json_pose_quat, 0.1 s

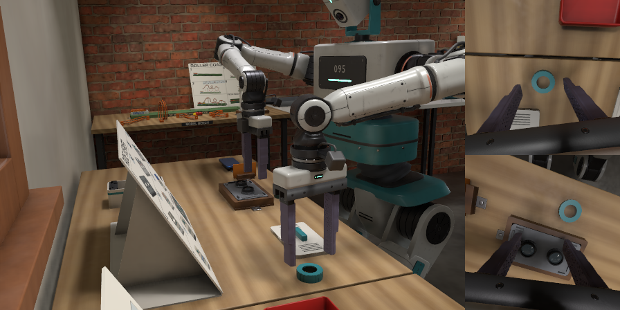R 386 -80 74, 0 0 -100, 0 100 0, 78. L 526 386 49, 0 0 -100, 100 1 0, 78. Base. Camera 965 995 416, -42 -88 -23, -90 44 -4
{"right": {"position": [0.386, -0.080, 0.074], "rotation": [0.000, 0.000, 1.000, -0.001], "gripper": 0.078}, "left": {"position": [0.526, 0.386, 0.049], "rotation": [0.001, -0.703, -0.711, 0.000], "gripper": 0.078}, "base": [0.000, 0.000, 0.000]}

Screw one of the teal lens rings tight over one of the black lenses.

{"right": {"position": [0.354, -0.054, 0.069], "rotation": [-0.001, -0.001, 1.000, -0.001]}, "left": {"rotation": [0.000, -0.704, -0.710, 0.001]}}
